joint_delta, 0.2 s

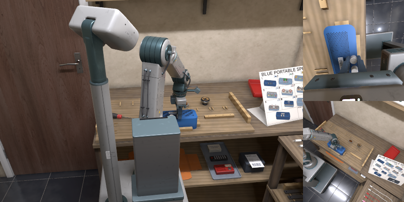R joints 34 4 3 129 -1 47 -119, 355 -177 107, 0 0 -100, -100 2 0, 21. Torso joints 413. Base. Camera -734 58 820, 87 -7 -49, -10 -99 -2

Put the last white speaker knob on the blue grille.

R500503500502500494500479
